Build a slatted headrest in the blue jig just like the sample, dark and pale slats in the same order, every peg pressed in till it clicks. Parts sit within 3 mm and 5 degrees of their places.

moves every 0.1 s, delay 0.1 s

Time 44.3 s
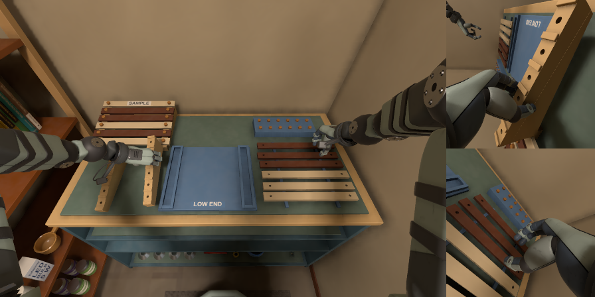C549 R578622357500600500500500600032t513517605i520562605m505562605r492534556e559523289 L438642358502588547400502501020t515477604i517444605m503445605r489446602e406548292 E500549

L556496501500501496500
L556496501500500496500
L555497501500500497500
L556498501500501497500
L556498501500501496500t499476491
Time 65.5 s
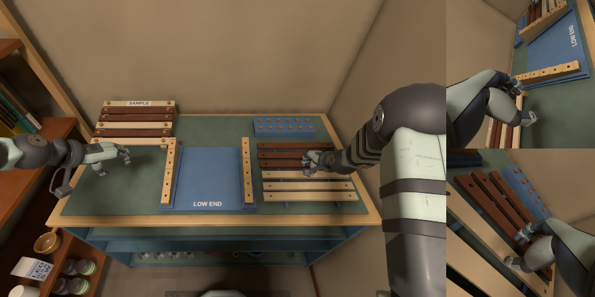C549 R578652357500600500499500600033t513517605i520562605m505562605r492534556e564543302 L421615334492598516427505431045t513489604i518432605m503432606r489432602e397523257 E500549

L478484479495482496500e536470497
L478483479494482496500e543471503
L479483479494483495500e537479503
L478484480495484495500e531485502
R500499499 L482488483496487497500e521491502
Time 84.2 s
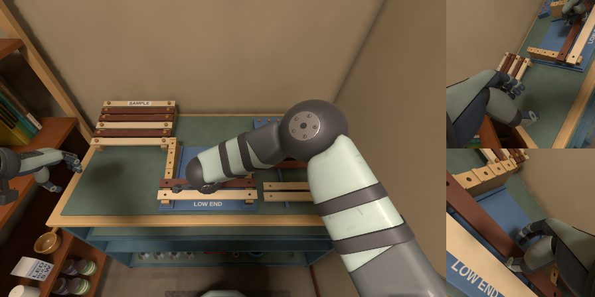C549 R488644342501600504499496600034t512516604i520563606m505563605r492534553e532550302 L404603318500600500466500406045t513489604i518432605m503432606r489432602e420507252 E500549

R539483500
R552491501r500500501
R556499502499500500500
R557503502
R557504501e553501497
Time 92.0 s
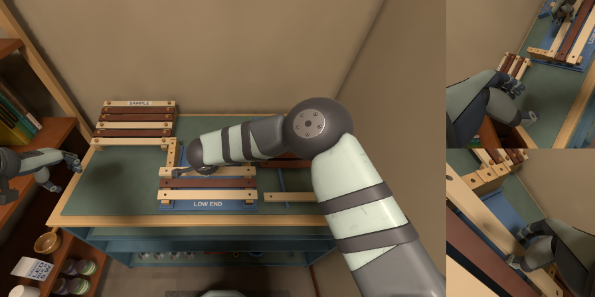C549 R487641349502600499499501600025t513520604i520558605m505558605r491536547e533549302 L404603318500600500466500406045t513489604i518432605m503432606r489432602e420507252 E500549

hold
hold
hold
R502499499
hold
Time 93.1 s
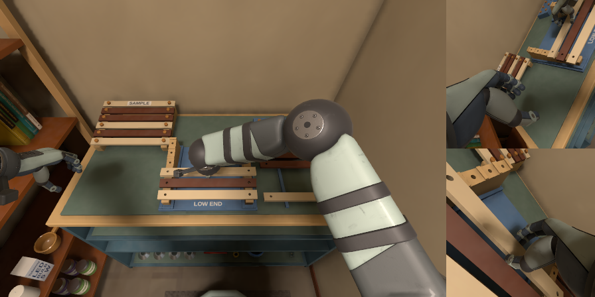C549 R488643350502600498498502600025t513520604i520558605m505558605r491536547e533550303 L404603318500600500466500406045t513489604i518432605m503432606r489432602e420507252 E500549

R501500502503500500500
R500500499504500500500
hold
hold
hold
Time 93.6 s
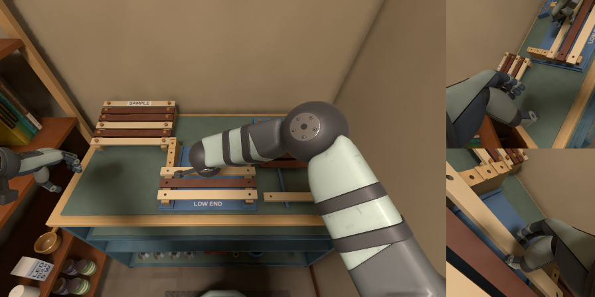C549 R487644351502600502498498600025t513519604i520557605m505557605r491536547e533551303 L404603318500600500466500406045t513489604i518432605m503432606r489432602e420507252 E500549

hold
Rt501511498i500495499m499496499
Rt500504500i500498500m500499500
Rt500499500i500501500m500501500
hold
Ri500501500m500501500
Rt500500499i500501500m500501500
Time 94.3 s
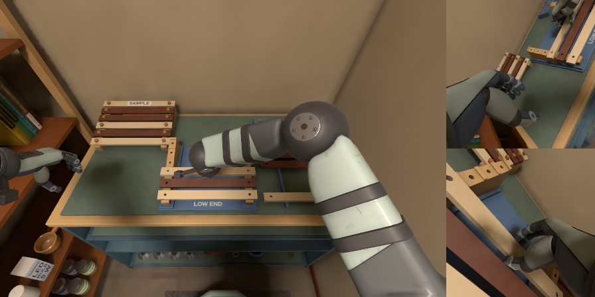C549 R487644351502600502498498600029t513517605i520558605m505558605r491536547e533551303 L404603318500600500466500406045t513489604i518432605m503432606r489432602e420507252 E500549

Rt500499500i500502500m500502500
Rt500498500
hold
R501499499t500499500i500501500m500501500r500499502
R502497499t500501500m500501500r500499503
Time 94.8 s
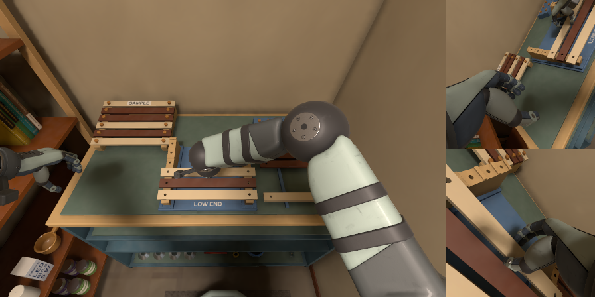C549 R487644351502600502498498600032t513516604i520560605m505560605r491536547e533551303 L404603318500600500466500406045t513489604i518432605m503432606r489432602e420507252 E500549

R502489499t500501500i500501500r500499504
R505481500m500501500r500499504
R517478504r500499504
R532478509r500500503
R544485513r500500502e539489502
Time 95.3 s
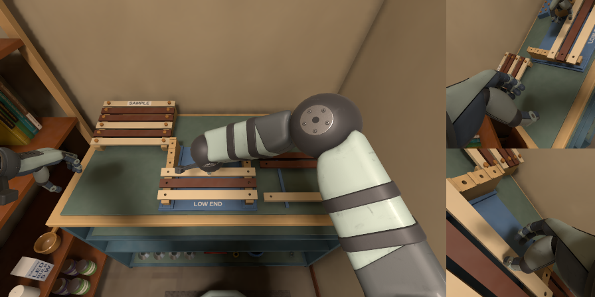C549 R490638352502600502498498600033t513516604i520562605m505562605r491534553e537547302 L404603318500600500466500406045t513489604i518432605m503432606r489432602e420507252 E500549

R550493515r500500502
R552498516
R552499517
R551502516499500500500
R551503515
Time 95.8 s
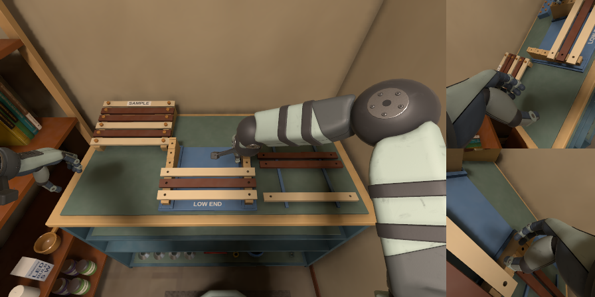C549 R514634360501600502498498600033t513516604i520562605m505562605r491534556e557542302 L403603318500600500466500406045t513489604i518432605m503432606r489432602e419508252 E500549

R551504515
R551505516500501500500e532509496
R551506516e530511496
R551508516e527512496
R550509515499500500500e523513497
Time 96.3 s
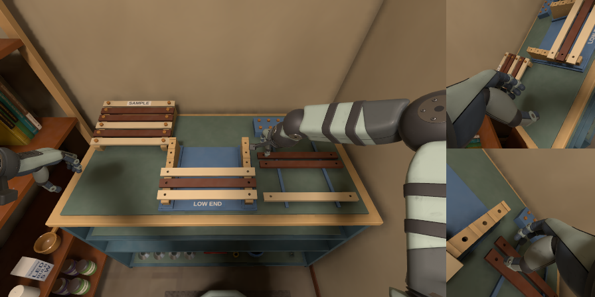C549 R541636369501600500498500600033t513516604i520562605m505562605r491534556e575545300 L403603318500600500466500406045t513489604i518432605m503432606r489432602e419508252 E500549

R550511515e520516498
R549512515e517516498
R549515514e515520500
R545515513500501499500e511522502
R538516511e507522503
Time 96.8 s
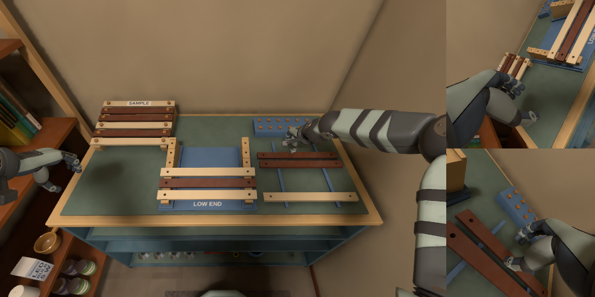C549 R566643377501600499498501600033t513516604i520562605m505562605r491534556e585553298 L403603318500600500466500406045t513489604i518432605m503432606r489432602e419508252 E500549

R523517507500500500500e502519504
R509517502
R501511499
hold
R499499499
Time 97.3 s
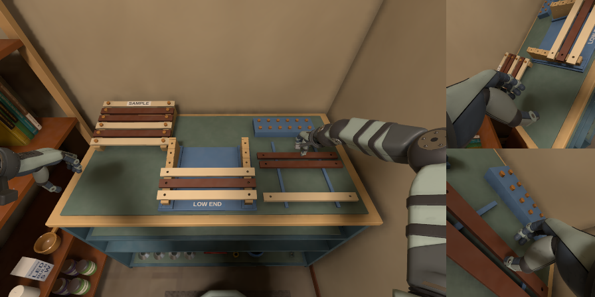C549 R577652380502600498499502600033t513516604i520562605m505562605r491534556e587561300 L403603318500600500466500406045t513489604i518432605m503432606r489432602e419508252 E500549

hold
hold
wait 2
R499499499
hold
hold
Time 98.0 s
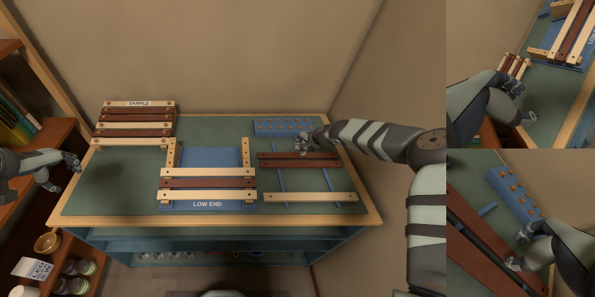C549 R576651380502600499499501600033t513516604i520562605m505562605r491534556e587561300 L403603318500600500466500406045t513489604i518432605m503432606r489432602e419508252 E500549

hold
R500507499
R499515500
R499520500500500501500
R500518500
R501511498
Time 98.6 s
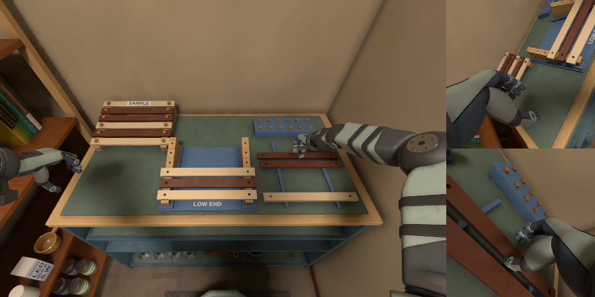C549 R576657381501600499499501600033t513516604i520562605m505562605r491534556e586565301 L403603318500600500466500406045t513489604i518432605m503432606r489432602e419508252 E500549

hold
hold
R500499499
Rt499502500i500498500m500499500
R500500499t499505500i500495500m500495500
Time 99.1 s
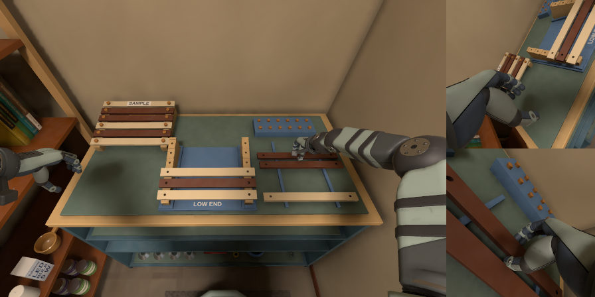C549 R576660381501600499499501600033t513517604i520562605m505562605r491534556e586567302 L403603318500600500466500406045t513489604i518432605m503432606r489432602e419508252 E500549

Rt500505500
R501500498t500505500i500497500m500495500
Rt500503499m500499499
Rt501509498i499496499m500497499r500500498
Rt501514496i499493498m500494498
Rt501514496r500500497
R500498499t501514496i499492498m499493498
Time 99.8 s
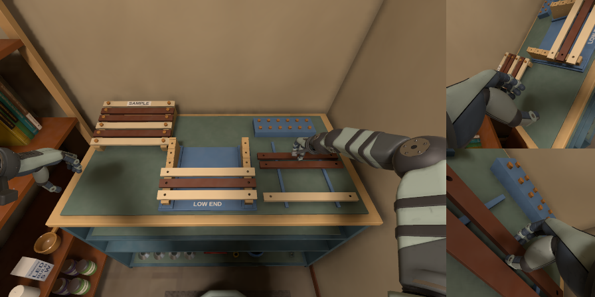C549 R576660381501600499499501600026t513520604i520558605m506559605r491534554e586567301 L403603318500600500466500406045t513489604i518432605m503432606r489432602e419508252 E500549

R500489499r500500498
R500477499t501514497r500500498
R498461499r500500498
R495450497
R487446496r500501498
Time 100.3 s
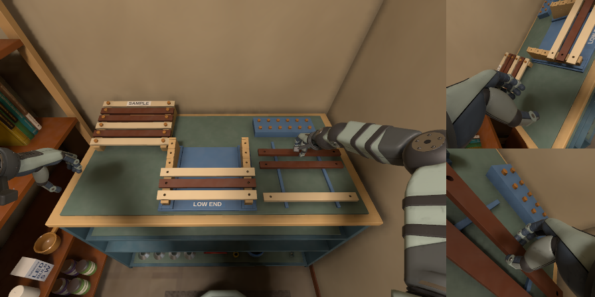C549 R576652380501600499499501600025t512520604i520558605m505558605r491534551e587561300 L403603317500600500466500406045t513489604i518432605m503432606r489432602e419507252 E500549

R478451493
R463467490
R452483488r500501498e483485502
R446495487500499499500e478493507
R445500486
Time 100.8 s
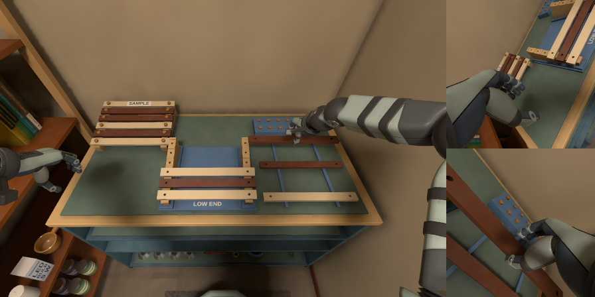C549 R561632377501600499499501600025t512520604i520558605m505558605r491535549e583546297 L403603318500600500466500406045t513489604i518432605m503432606r489432602e419508252 E500549

R445503485
R445503485
R444503485499500500500
R444503485
R445503485
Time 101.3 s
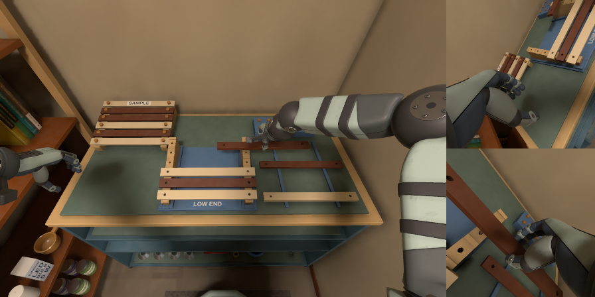C549 R533632370502600499498501600025t512520604i520558605m505558605r491536547e567543301 L403602318500600500466500406045t513489604i518432605m503432606r489432602e419507252 E500549

R446503485
R446504485e458508505
R445504485e457511503
R446503485e456511500
R450504486500500499500e457513498
